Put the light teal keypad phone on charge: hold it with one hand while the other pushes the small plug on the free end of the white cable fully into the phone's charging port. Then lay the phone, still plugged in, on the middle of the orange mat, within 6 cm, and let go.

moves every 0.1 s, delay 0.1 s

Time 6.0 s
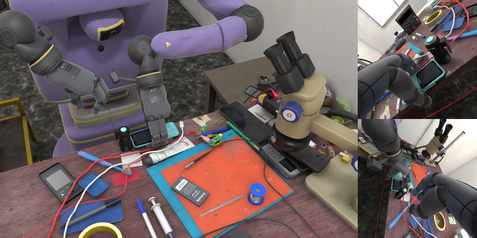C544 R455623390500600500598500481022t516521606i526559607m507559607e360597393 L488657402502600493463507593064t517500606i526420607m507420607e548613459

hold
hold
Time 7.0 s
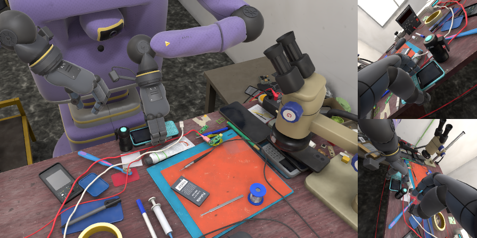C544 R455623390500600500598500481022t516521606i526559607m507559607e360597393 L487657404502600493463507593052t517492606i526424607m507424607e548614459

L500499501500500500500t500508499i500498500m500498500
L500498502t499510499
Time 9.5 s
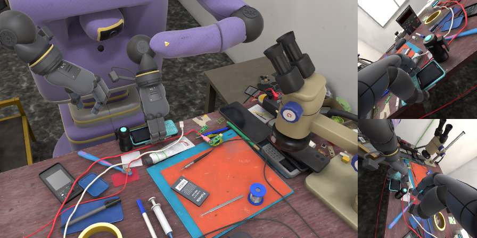C544 R455623389500600500598500481022t516521606i526559607m507559607e360597393 L487657404503600492463508593047t517490605i526427606m507427606e547614459

L500493501
L500485501501501500500
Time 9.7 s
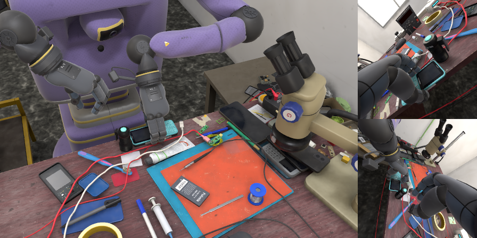C544 R455623389500600500598500481022t516521606i526559607m507559607e360597393 L487657404503600493463508593047t517490605i526428606m507427606e547614459

L502480502500505500500
L505480504500510500500
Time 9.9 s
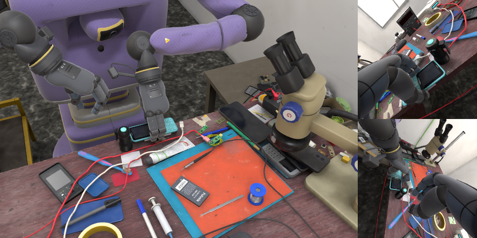C544 R455623389500600500598500481022t516521606i526559607m507559607e360597393 L487654404502600493465507593047t517490605i526428606m507428606e548613459

L507485505500514500500
L508491506500517500500
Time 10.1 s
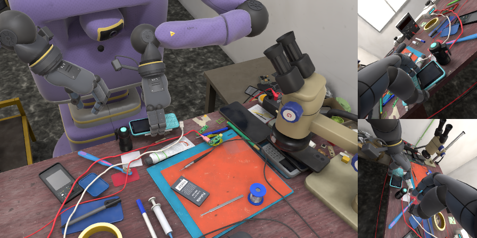C544 R455623390500600500598500481022t516521606i526559607m507559607e360597393 L488650405502600493473507596047t517490605i526428606m507428606e550610461

L509495507500518500500
L509497507500518500500e519492520
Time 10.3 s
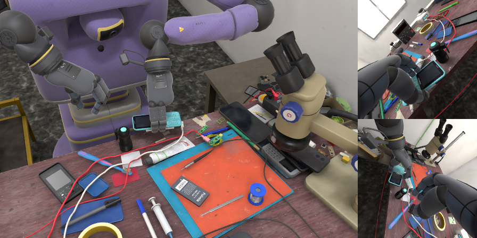C544 R455623390500600500598500481022t516521606i526559607m507559607e359597393 L490649406501600493486507599047t517490605i526428606m507428606e554609465

L508498507500519501500
L508498506501519500500
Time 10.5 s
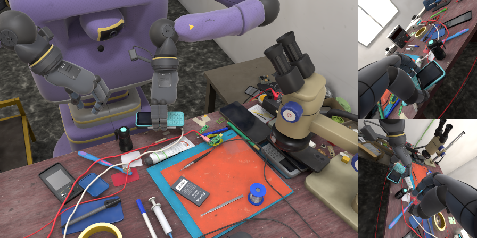C544 R455623390500600500598500481022t516521606i526559607m507559607e359597393 L492649407500600493500507600047t517490605i526428606m507428606e559607469

L508498507501518500500
L508499508500518500500
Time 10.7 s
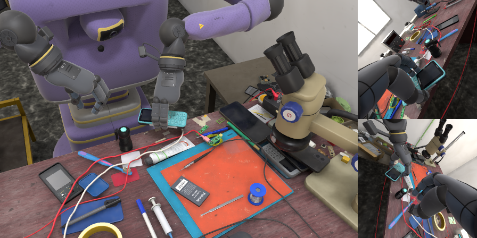C544 R455623390500600500598500481022t516521606i526559607m507559607e359597393 L494649409499600494515506599047t517490605i526428606m507428606e562606474

L508499509500518500500
R501499502 L507499509500518500500
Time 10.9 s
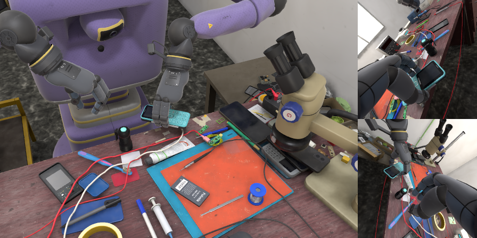C544 R455623390500600500598500481022t516521606i526559607m507559607e360597393 L496649410498600494528506596047t517490605i526428606m507428606e565605478

R508501504500499500500 L506499511500518500500
R517503507500497500500 L506499513500519500500e508492515
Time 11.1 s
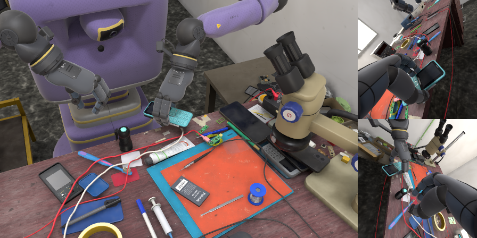C544 R456623390500600500598500481022t516521606i526559607m507559607e360597393 L497649412498600494541506591047t517490605i526428606m507428606e567604482

R527506511500495500500 L505499515500519500500e507491513
R535508514500494500500 L504499516500518500500
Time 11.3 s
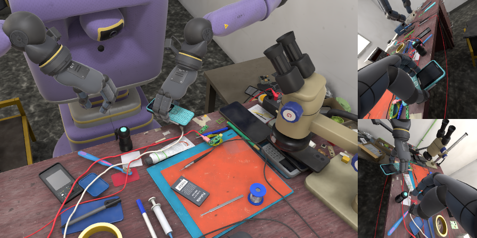C544 R460624391500600500599500484022t516521606i526559607m507559607e363597392 L498649415497600494554506584047t517490605i526428606m507428606e569602485

R540509516500494500500 L502500518500518500500
R542509517500493500500 L502500519501519500500
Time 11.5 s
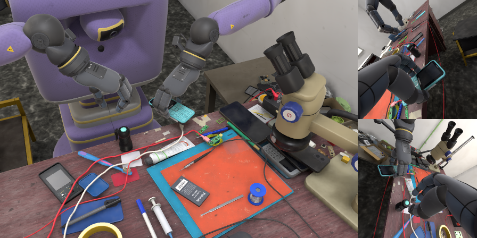C544 R469627394500600500599500488022t516521606i526559607m507559607e371598391 L499649419496600495564506576047t517490605i526428606m507428606e570601488

R543509517499493500500 L502499519501519500500
R543510517499493500500e544503504 L502499519500519500500
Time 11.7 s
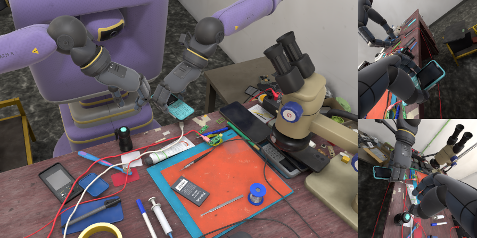C544 R478629398500600500600500494022t516521606i526559607m507559607e380599390 L500650423495600496575506566047t517490605i526428606m507428606e571600491

R543510517500493499500e543503507 L502500519500519500500
R542511517500493499500e543505509 L502502518500518500500
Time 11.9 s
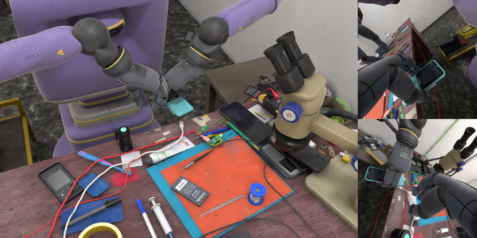C544 R488631402499600500600501499022t516521606i526559607m507559607e390600391 L500650427495600497583506555047t517490605i526428606m507428606e572600493

R540516516500493499500 L502507515500517500500
R536522514500494500500 L501512511500516500500
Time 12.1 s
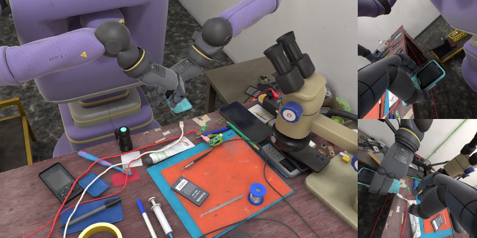C544 R497634405500600500600500505022t516521606i526559607m507559607e399601393 L501651430494600498590506543047t517490605i526428606m507428606e572601495

R523530510 L501516505500512500500
R511536506500498499500 L500517500500507499500
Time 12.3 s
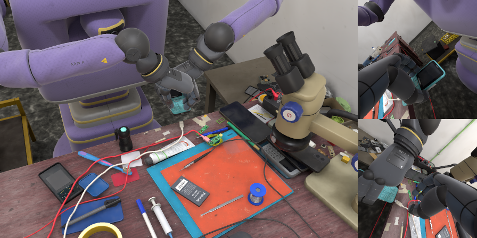C544 R505640408499600500600501509022t516521606i526559607m507559607e408603396 L501654432494600498594506533047t517490605i526428606m507428606e572602495

R503532502 L499511499500503499500
R500523501
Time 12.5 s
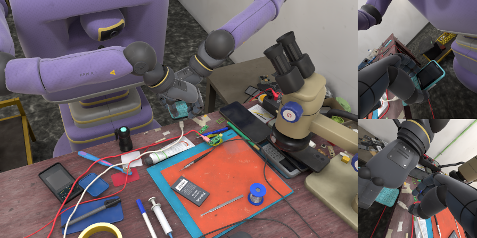C544 R507649409499600500599500510022t516521606i526559607m507559607e410608398 L502658432494600499596506529047t517490605i526428606m507428606e572605494

R499511501
hold
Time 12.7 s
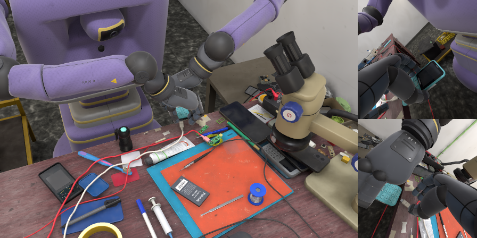C544 R507653409500600500599500510022t516521606i526559607m507559607e410611399 L502658432494600498596506529047t517490605i526428606m507428606e571605493

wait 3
L499498500
R497498500 L498498499
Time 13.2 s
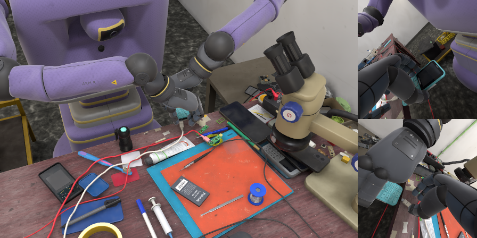C544 R507653409500600500599500510022t516521606i526559607m507559607e410612399 L502658432494600498596506529047t517490605i526428606m507428606e572605493

hold
hold
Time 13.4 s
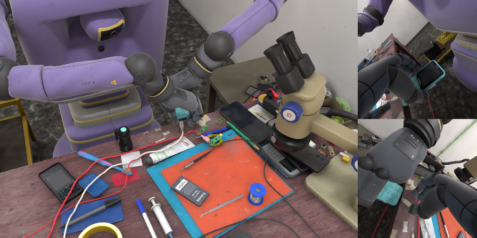C544 R506653409500600500599500510022t516521606i526559607m507559607e410612399 L501658431494600498596506529047t517490605i526428606m507428606e571605493

L499498501
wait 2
R499500501 L497496500
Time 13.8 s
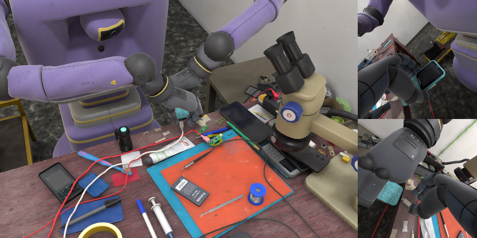C544 R506653409500600500599500510022t516521606i526559607m507559607e410612399 L501658432494600498596506529047t517490605i526428606m507428606e571605493

R499502501499501500500 L496495500
R499503501 L496495500
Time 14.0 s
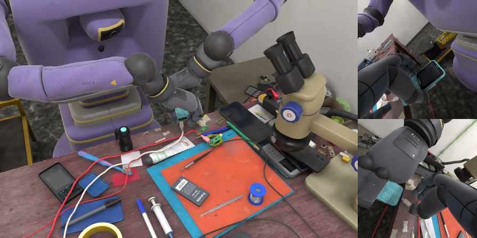C544 R506654409500600500600500510022t516521606i526559607m507559607e410612399 L501658431494600498596506529047t517490605i526428606m507428606e571605493

R499503502
R499503502
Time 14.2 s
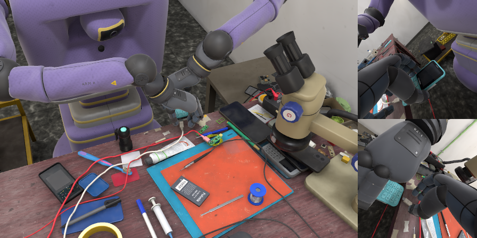C544 R506655409500600499600500509022t516521606i526559607m507559607e410612399 L500657431494600498596506529047t517490605i526428606m507428606e571605492

R499503501
R499503501
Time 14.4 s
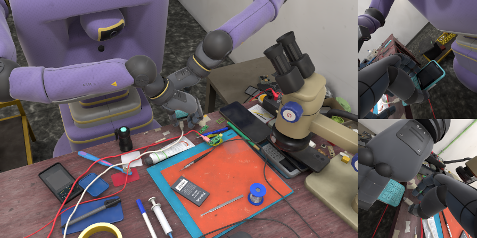C544 R506656409500600499600500509022t516521606i526559607m507559607e410613399 L500657431495600498596506529047t517490605i526428606m507428606e571605492

R499503501
R499503501e501500501
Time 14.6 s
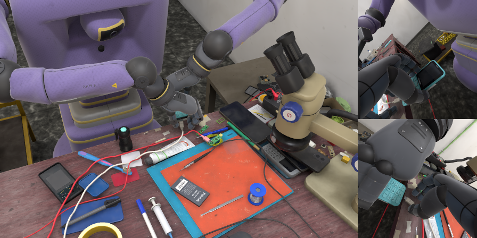C544 R507657409500600499600500509022t516521606i526559607m507559607e410613399 L500657431494600498596506529047t517490605i526428606m507428606e571605492

R499503501e501500501
R499503500e501502501
